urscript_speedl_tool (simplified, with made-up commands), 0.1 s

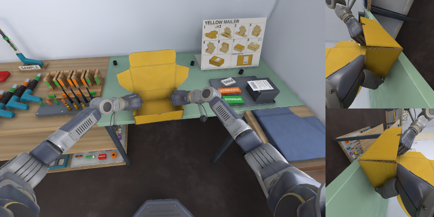R 77 616 548, -8 72 69, -99 2 -13, 3, tips 13 33 124, 19 51 125, 4 52 124, -13 52 122, -28 51 110. L -152 616 515, -11 75 65, -98 1 -18, 5, tips 16 -38 123, 21 -57 124, 4 -58 125, -13 -58 122, -27 -60 109. Base. Camera 1399, 0 78 62, 100 0 0

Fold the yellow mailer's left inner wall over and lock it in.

right: speedl(in_tool([-0.012, -0.031, 0.008, 0.02, 0.02, -0.02]), a=5)
right: rq_move(255)
right: set_thumb([0.000, 0.000, 0.000])
right: set_index([0.000, 0.000, 0.000])
right: set_middle([0.000, 0.000, 0.000])
right: set_ring([0.000, 0.000, 0.000])
right: set_little([0.000, 0.000, 0.000])
left: speedl(in_tool([-0.017, -0.043, 0.015, 0.00, 0.00, 0.00]), a=5)
left: rq_move(254)
left: set_thumb([0.000, -0.003, -0.011])
left: set_index([0.000, 0.000, 0.000])
left: set_middle([0.000, 0.000, 0.000])
left: set_ring([0.000, 0.000, 0.000])
left: set_little([0.000, 0.000, 0.000])
set_base([0.000, 0.000, 0.00])
